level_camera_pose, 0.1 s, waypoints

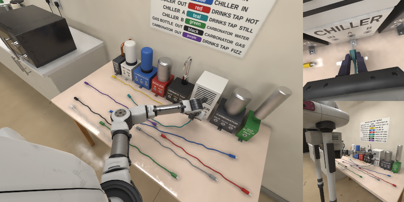R 294 766 533, 25 90 36, 82 -1 -57, 17. Base. Camera 829, 3 76 65, 100 -3 0
R573692383525590536582499443017 B500500500

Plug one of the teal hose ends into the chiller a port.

R576691385526590535582499442000
